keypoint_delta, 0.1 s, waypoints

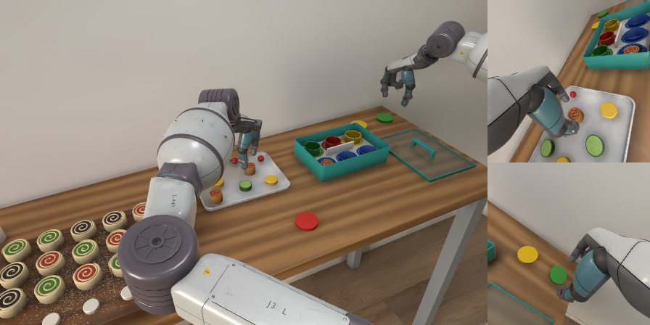R 503 569 1167, 0 100 0, -47 0 88, 41, tips 22 15 153, 21 101 155, 9 54 92. L -12 612 894, 1 100 0, -37 0 -93, 32, tips 21 -22 153, 21 -94 155, 9 -55 92. Camera 676, -3 58 82, 100 5 0

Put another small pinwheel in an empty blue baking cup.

R499500500503501497499501505t500500500i500500500m500500500 L499514501505499505499500491t500495500i501507500m500500500
